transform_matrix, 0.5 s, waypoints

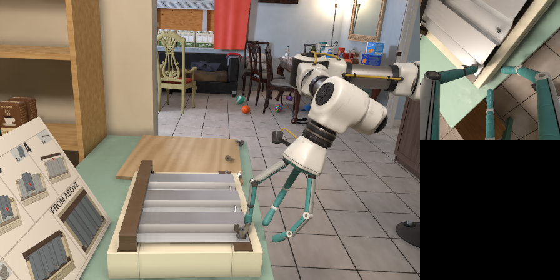R 523 209 84, 39 15 -91, -84 -33 -42, 56, tips 0 -37 200, 29 17 199, -29 17 199. Base. Camera 517 855 483, 18 -93 -32, -98 -21 4
matrix: 0.364 -0.844 0.393 0.523 -0.931 -0.330 0.154 0.209 0.000 -0.423 -0.906 0.084; gripper: 0.056; thumb: 0.000 -0.037 0.200; index: 0.029 0.017 0.199; middle: -0.029 0.017 0.199
base: 0.000 0.000 0.000

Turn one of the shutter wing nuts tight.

matrix: 0.366 -0.844 0.392 0.532 -0.930 -0.332 0.155 0.238 0.000 -0.422 -0.907 0.084; gripper: 0.053; thumb: 0.000 -0.031 0.199; index: 0.029 0.016 0.199
base: -0.001 0.000 0.000
